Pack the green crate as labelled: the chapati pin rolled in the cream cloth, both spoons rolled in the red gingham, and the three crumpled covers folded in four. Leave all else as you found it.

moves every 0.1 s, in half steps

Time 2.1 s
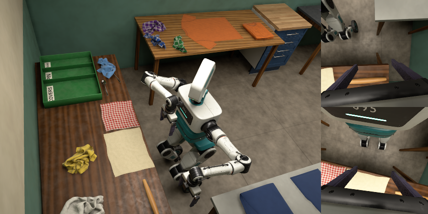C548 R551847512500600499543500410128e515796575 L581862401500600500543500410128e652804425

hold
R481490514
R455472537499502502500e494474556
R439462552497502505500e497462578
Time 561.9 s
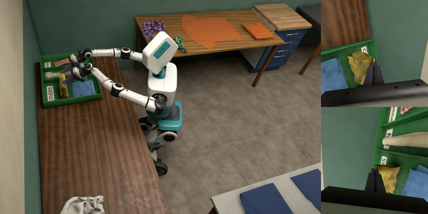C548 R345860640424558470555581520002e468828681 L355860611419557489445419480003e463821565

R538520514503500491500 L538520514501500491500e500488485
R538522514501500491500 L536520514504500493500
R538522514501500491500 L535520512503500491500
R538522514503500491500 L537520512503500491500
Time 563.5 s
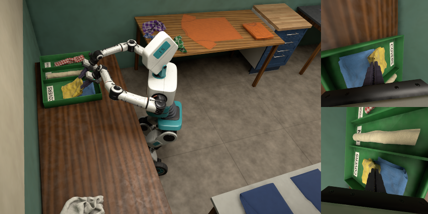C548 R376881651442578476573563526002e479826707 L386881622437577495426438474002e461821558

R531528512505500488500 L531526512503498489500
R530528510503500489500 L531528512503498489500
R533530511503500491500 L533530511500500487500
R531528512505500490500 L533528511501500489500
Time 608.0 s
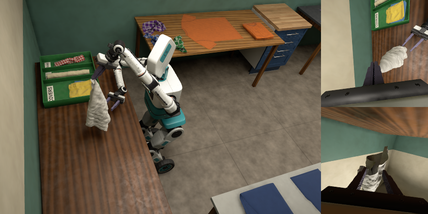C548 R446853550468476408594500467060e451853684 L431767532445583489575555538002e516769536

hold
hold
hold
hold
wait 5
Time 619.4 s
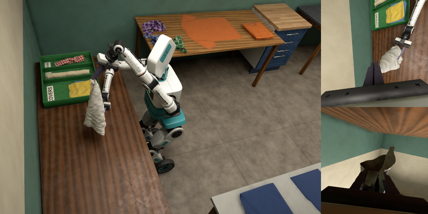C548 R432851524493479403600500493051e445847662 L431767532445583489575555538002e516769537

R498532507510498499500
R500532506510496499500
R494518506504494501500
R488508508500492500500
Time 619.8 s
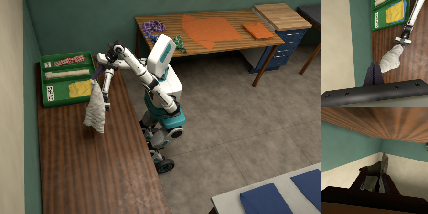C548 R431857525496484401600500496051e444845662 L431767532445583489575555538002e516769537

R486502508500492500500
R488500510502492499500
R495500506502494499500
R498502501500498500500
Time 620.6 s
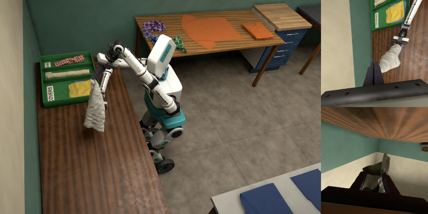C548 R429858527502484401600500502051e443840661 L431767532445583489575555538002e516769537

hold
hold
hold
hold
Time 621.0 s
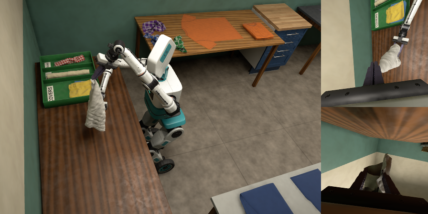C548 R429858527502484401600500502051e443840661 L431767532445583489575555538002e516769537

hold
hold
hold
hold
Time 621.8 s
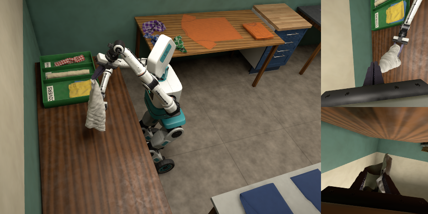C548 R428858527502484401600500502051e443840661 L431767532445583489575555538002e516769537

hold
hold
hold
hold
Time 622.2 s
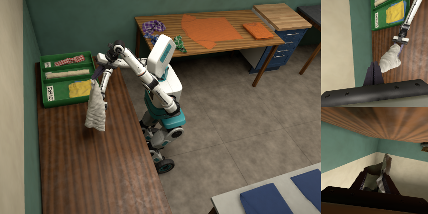C548 R429858527502484401600500502051e443840661 L431767532445583489575555538002e516769537

hold
hold
hold
R500498521500496500500
R499498544498494501500
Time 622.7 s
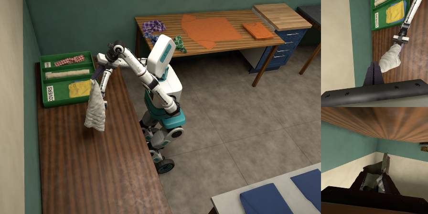C548 R428858530503484401600500503051e443839662 L431767532445583489575555538002e516769537

R497498553498494499500
R497496553498492499500e504480532
R493492561496490499500e504474532
R489488572494488500500e507476536
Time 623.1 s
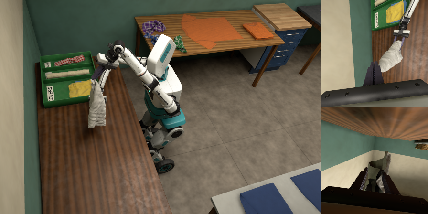C548 R427856543509481402600500510051e444835671 L431767532445583489575555538002e517768536

R486488577494486500500e507480536 Le495504510
R486486577494486500500e507484531
R486486577494486500500
R486488571496486499500
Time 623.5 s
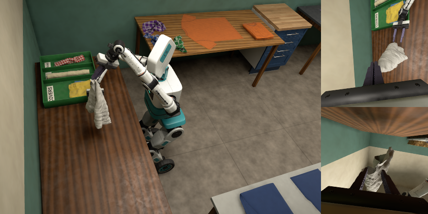C548 R424854561519477405598500520051e446831679 L431767532445583489575555538002e516769538

R492492542498492499500
R491500517
hold
R494508506502500501500
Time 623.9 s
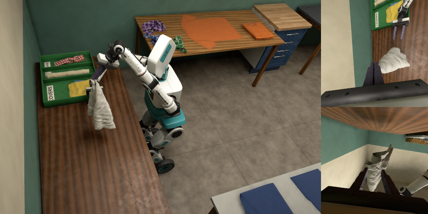C548 R424852564522475406597499523051e447832680 L431767532445583489575555538002e516769538

R495506504
hold
hold
hold
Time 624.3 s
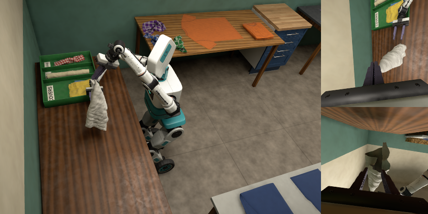C548 R424852564522475406597499523051e447832680 L431767532445583489575555538002e516769538

hold
hold
hold
hold
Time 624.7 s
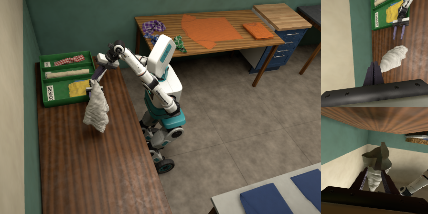C548 R424852564522475406597499523051e447832680 L431767532445583489575555538002e516769538

hold
hold
hold
hold
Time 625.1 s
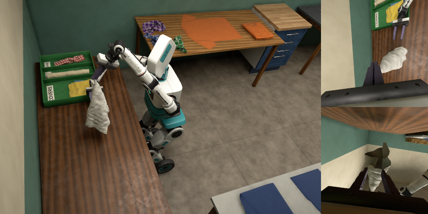C548 R424852564522475406597499523051e447832680 L431767532445583489575555538002e516769538

hold
hold
hold
hold
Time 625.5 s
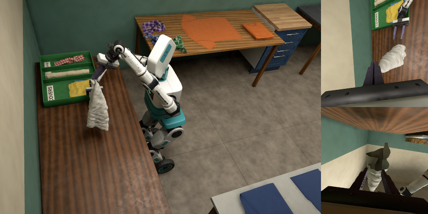C548 R424852564522475406597499523051e447832680 L431767532445583489575555538002e516769538

hold
hold
hold
hold
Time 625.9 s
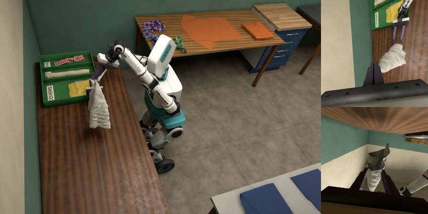C548 R424852564522475406597499523051e447832680 L431767532445583489575555538002e516769538

hold
hold
hold
hold
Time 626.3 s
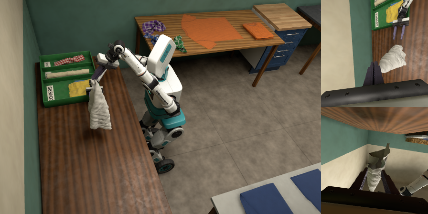C548 R424852564522475406597499523051e447832680 L431767532445583489575555538002e516769538

hold
hold
hold
hold
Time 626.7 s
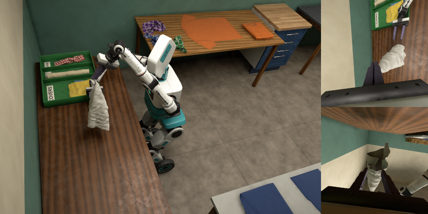C548 R424852564522475406597499523051e447832680 L431767532445583489575555538002e516769538

hold
hold
hold
hold
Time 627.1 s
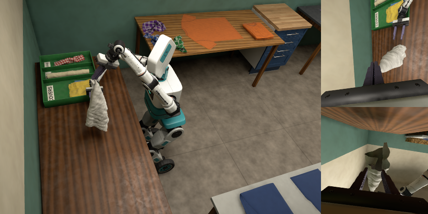C548 R424852564522475406597499523051e447832680 L431767532445583489575555538002e516769538

hold
hold
hold
hold
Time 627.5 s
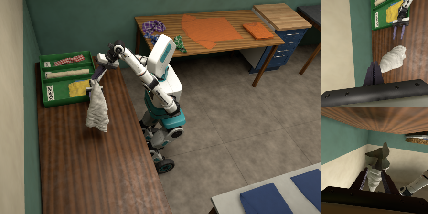C548 R424852564522475406597499523051e447832680 L431767532445583489575555538002e516769538

hold
hold
hold
hold
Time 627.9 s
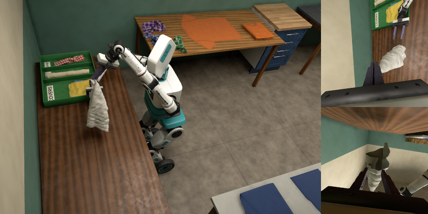C548 R424852564522475406597499523051e447832680 L431767532445583489575555538002e516769538

hold
hold
hold
hold
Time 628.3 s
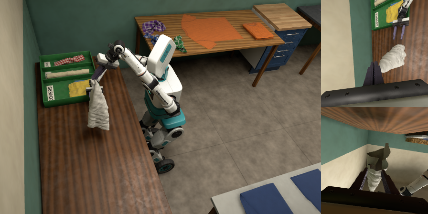C548 R424852564522475406597499523051e447832680 L431767532445583489575555538002e516769538

hold
hold
hold
hold
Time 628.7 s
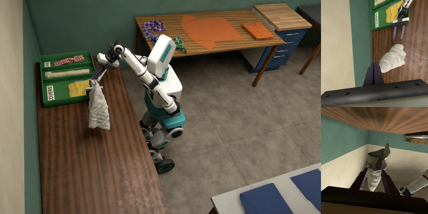C548 R424852564522475406597499523051e447832680 L431767532445583489575555538002e516769538

hold
hold
hold
hold
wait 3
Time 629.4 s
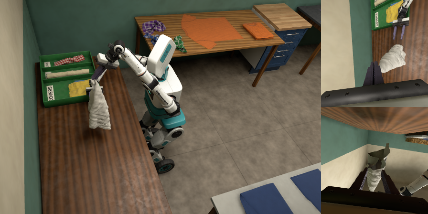C548 R424852564522475406597499523051e447832680 L431767532445583489575555538002e516769538

hold
hold
hold
hold
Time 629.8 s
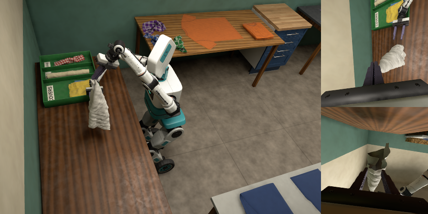C548 R424852564522475406597499523051e447832680 L431767532445583489575555538002e516769538

hold
hold
hold
hold
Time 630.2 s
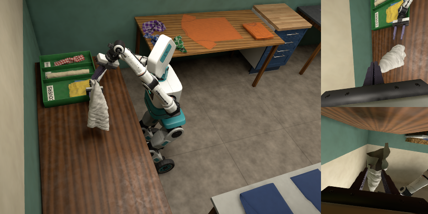C548 R424852564522475406597499523051e447832680 L431767532445583489575555538002e516769538

hold
hold
hold
hold
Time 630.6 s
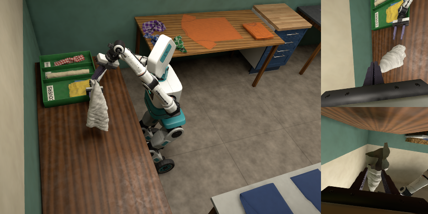C548 R424852564522475406597499523051e447832680 L431767532445583489575555538002e516769538

hold
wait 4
R495494497
R498482492
R500474487
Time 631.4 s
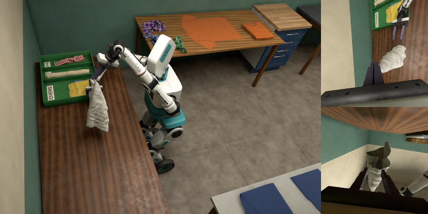C548 R424850563522475406597499522051e447831681 L431767532445583489575555538002e516769538

R504474484
R504474484
R504474486
hold
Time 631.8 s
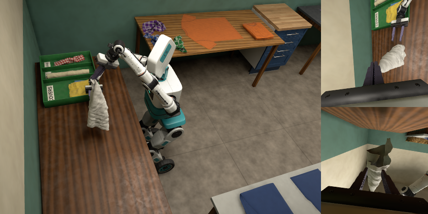C548 R425844560522476405597500523051e447828680 L431767532445583489575555538002e516769538

R501496498
hold
hold
hold
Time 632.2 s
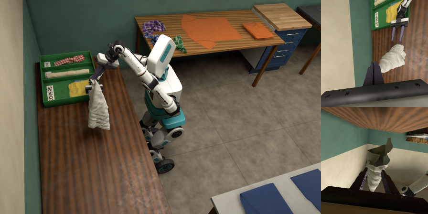C548 R425844560522476405597500523051e447827680 L431767532445583489575555538002e516769538

hold
hold
hold
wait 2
R500498500e499492496 L500498500e500498500
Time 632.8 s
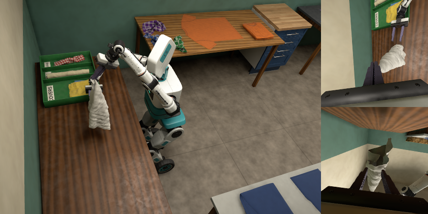C548 R425844560522476405597500523051e447827680 L431767532445583489575555538002e516769538

R500488500e499482496 L500488500e500488500
R500472500e499472498 L500472500e500472500
R500460500e500462500 L501458502e491466513
R500452500e501454502 L501450502e488464522
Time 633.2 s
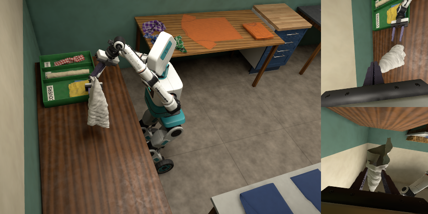C548 R425837560522476405597500523051e447821680 L431760532445583490575555538002e515764539

R498448501e501452502 L498448501e495460516
R500452500e500454500 L499450498e499458504
R500460500e499458498 L499456498e501456498
R500472500e499464496 L498470501e511452474
